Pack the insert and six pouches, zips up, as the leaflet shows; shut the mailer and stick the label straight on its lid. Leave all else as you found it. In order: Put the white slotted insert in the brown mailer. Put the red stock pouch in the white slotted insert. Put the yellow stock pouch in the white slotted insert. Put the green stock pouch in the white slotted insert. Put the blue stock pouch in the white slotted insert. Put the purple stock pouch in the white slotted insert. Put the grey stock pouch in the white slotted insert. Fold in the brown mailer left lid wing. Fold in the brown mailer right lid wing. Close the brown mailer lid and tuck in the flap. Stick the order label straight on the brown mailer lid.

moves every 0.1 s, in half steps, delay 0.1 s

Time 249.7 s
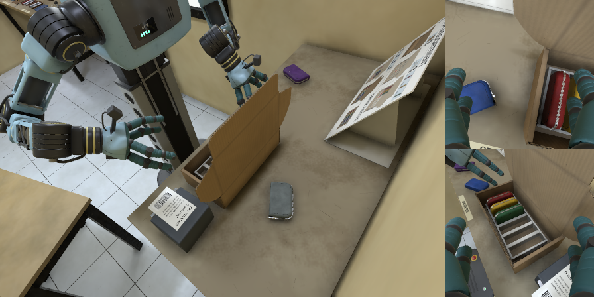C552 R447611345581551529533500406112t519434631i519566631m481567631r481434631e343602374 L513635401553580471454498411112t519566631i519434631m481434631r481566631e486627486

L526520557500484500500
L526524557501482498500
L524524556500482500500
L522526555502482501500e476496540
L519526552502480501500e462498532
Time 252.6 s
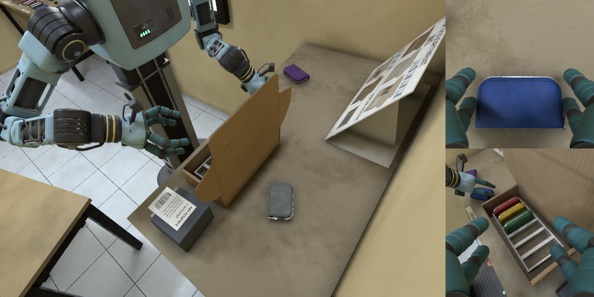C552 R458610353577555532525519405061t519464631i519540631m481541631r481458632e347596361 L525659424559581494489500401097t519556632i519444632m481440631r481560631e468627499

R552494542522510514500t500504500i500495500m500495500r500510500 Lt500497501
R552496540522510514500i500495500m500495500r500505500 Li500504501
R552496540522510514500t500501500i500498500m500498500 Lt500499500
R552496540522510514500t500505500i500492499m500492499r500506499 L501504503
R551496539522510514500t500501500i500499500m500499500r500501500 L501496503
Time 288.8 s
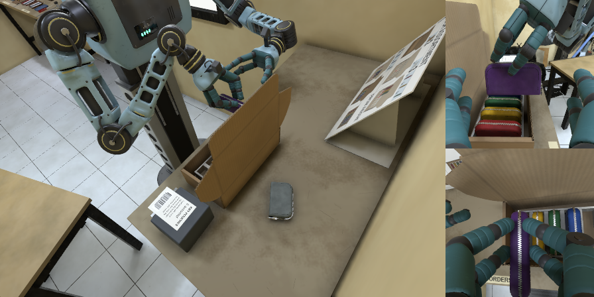C552 R491618379556580477436525428008t519487629i519511628m481518631r481482630e407622367 L503616404435511425424500565112t519566631i519434631m481434631r481566631e502614512

R443548384475504522500e426480444 L499498502
R446554394477502518500e418478452
R449558411481502514500e420478463
R460550435485500509500e434482476
R474538458491500507500e455486487
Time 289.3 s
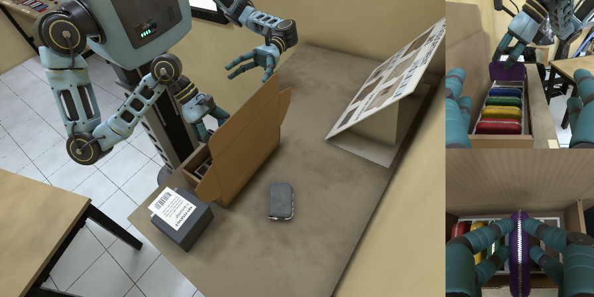C552 R480629357544582464432504426008t519487629i519511628m481518631r481482630e391618357 L503616404435511425424500565112t519566631i519434631m481434631r481566631e502614513

R485522478e476492494
hold
hold
hold
hold
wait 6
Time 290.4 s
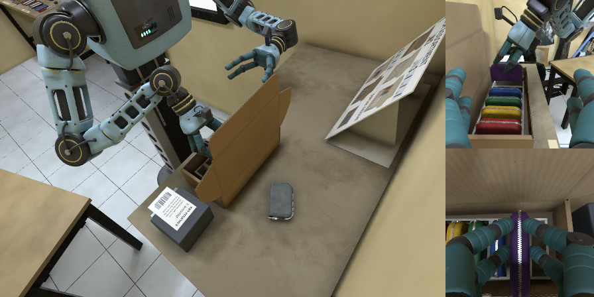C552 R477633353543582461432500426008t519487629i519511628m481518631r481482630e385617356 L503616404435511425424500565112t519566631i519434631m481434631r481566631e502614513

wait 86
R499502502
R499510502499502502500
R501524503497502501500
R501536503
R499546502497500501500
R499552502
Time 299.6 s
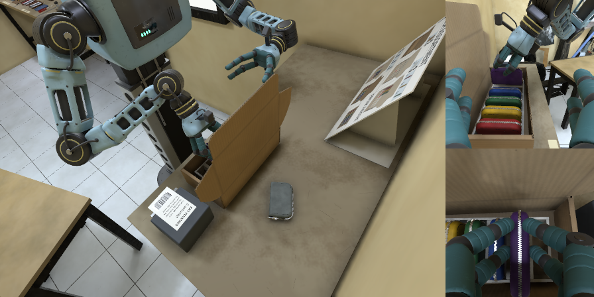C552 R478638353541582460432499427008t519487629i519511628m481518631r481482630e384617357 L503616404435511425424500565112t519566631i519434631m481434631r481566631e502614513

R497550501
R497546501
R496538500e488498502
R496530500
R496518498t500498500i500503501m500495498r500505498
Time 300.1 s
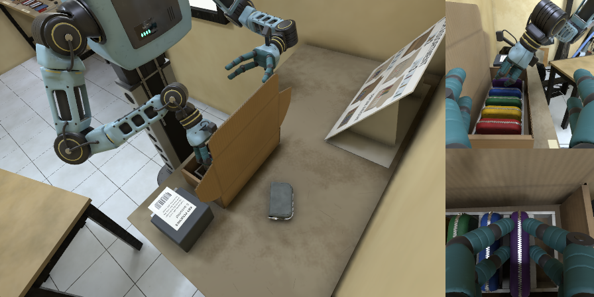C552 R477648353541582460432498427008t519487629i519511628m481518631r481482630e382618359 L503616404435511425424500565112t519566631i519434631m481434631r481566631e502614513

R495510496t500494502i500508503m500500499r500499500
Rt500492502i500511503m500504500r500496501
Rr500495501
R497494501m500503501r500495501
R497486501
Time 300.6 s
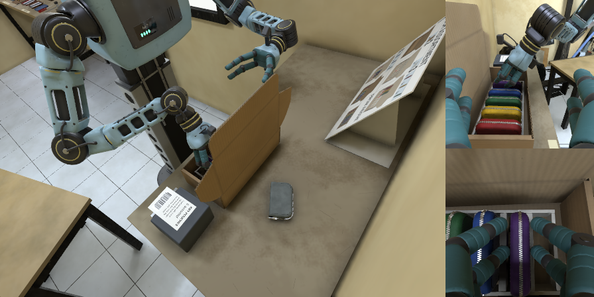C552 R477649352541582460432498427026t519479631i519521631m481521631r481479631e381617358 L503616404435511425424500565112t519566631i519434631m481434631r481566631e502614513

R497464501t500499500m500501500
R498444499t500494500i500506500m500506500r500493500
R491432492502500501500t500482500i500518500m500517500r500483500
R482432481t500472500i500529500m500528500r500473500e504484476
R466448463503500503500t500465500i500536500m500535500r500466500
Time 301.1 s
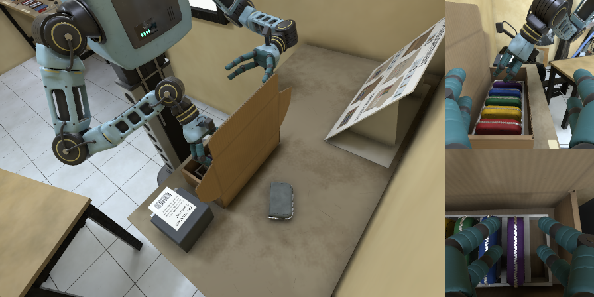C552 R476638351541582461432499427059t519461632i519537632m481537632r481463632e382616356 L503616404435511425424500565112t519566631i519434631m481434631r481566631e502614513

R454464450505500504500t500474499i500529499m500529499r500471499
R444478437507500505500t500485499i500518499
R441486431507500505500r500492499
R440488426507500505500t500498500
R443488425508500508500e438442473
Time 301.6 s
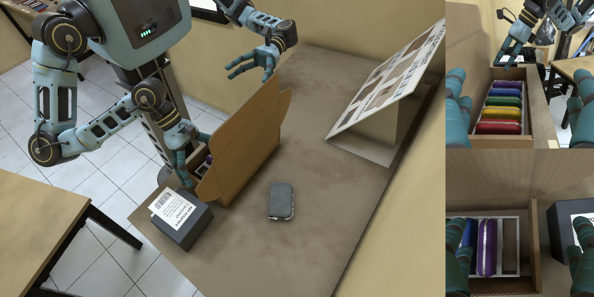C552 R466633340539585464432500426112t519434631i519566631m481565631r481434631e373610352 L503616404435511425424500565112t519566631i519434631m481434631r481566631e502614513

R446484424508500508500e442440473
R448482423508498508500e451442477
R451480422508498506500
R454478419508500506500
R459474417508500508500
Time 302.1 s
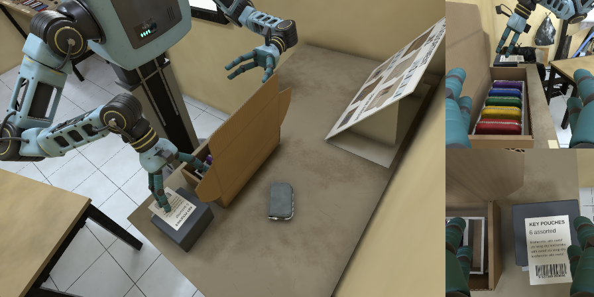C552 R454630322535589471433502426112t519434631i519566631m481566631r481434631e360597347 L503616404435511425424500565112t519566631i519434631m481434631r481566631e502614513

R464470417508500508500
R473466416509498508500
R482464416509498508500
R496460418509498508500
R510456421509500508500
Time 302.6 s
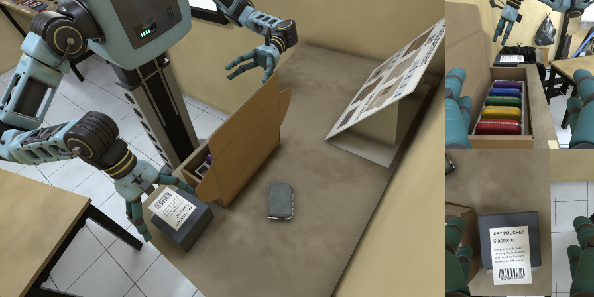C552 R448624305530593478434504425112t519434631i519566631m481566631r481434631e362591342 L503616404435511425424500565112t519566631i519434631m481434631r481566631e502614513

R528456429509500508500
R545456441507500509500
R563460455505500509500
R574466469504500506500
R584476486502498505500
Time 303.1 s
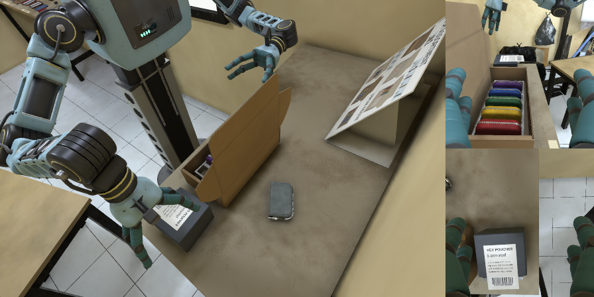C552 R458615292524596484434505425112t519434631i519566631m481566631r481434631e381591334 L503616404435511425424500565112t519566631i519434631m481434631r481566631e502614513

R590488499498498504500
R588504512497500503500
R584520523495500502500
R573536532494502499500
R561548535492502499500
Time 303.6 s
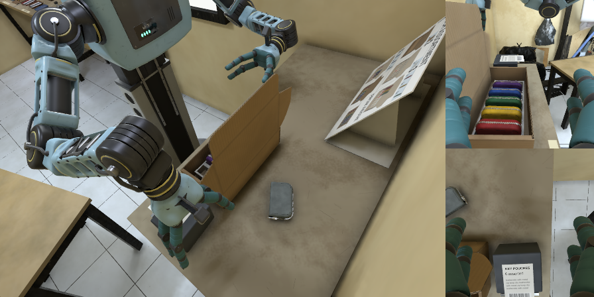C552 R475617293522596484434502425112t519434631i519566631m481566631r481434631e399591333 L503616404435511425424500565112t519566631i519434631m481434631r481566631e502614513

R544552534492502499500
R530548531
R517534522496500498500
R507520514
hold
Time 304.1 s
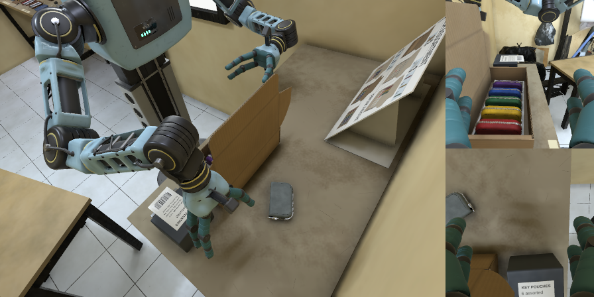C552 R482626298522596480433500425112t519434631i519566631m481566631r481434631e402596335 L503616404435511425424500565112t519566631i519434631m481434631r481566631e502614513

hold
hold
hold
B500498503
B501492513
B503484528
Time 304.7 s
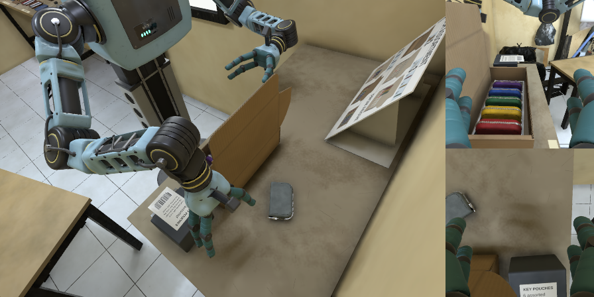C552 R483626299522595480434500425112t519434631i519566631m481566631r481434631e403596334 L503616404436511424424500565112t519566631i519434631m481434631r481566631e500614513

B505475542
B507468554
B509463563
B510460569
B510458573
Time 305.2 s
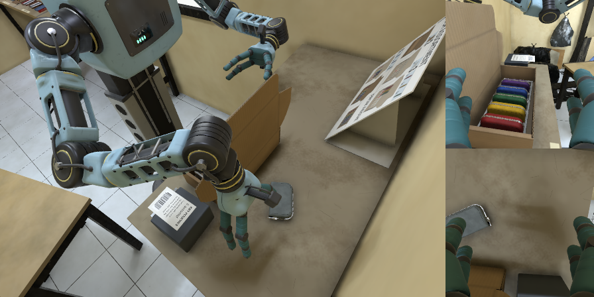C552 R503626299526595485449500414112t519434631i519566631m481566631r481434631e419596317 L503616406451511413413500549112t519566631i519434631m481434631r481566631e478614512

B510457574
B509459571
B508463564
B507468555
B506474544
